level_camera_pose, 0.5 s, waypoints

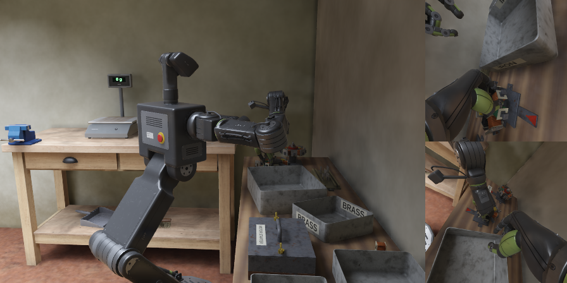R 262 348 1573, -1 100 -1, 31 1 95, 13, tips 15 27 124, 15 67 126, 7 43 74, -10 40 66, -21 39 60. L 252 480 1713, 30 93 21, -65 4 76, 8, tips 16 -31 124, 17 -64 125, 6 -45 62, -10 -43 56, -22 -42 51. Base. Camera 562, 0 21 98, 100 2 0
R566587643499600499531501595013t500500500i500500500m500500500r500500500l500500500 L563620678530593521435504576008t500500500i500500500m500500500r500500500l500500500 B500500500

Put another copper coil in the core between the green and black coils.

Rl499500500 L563620678530593521435504576013t500503500i500498500
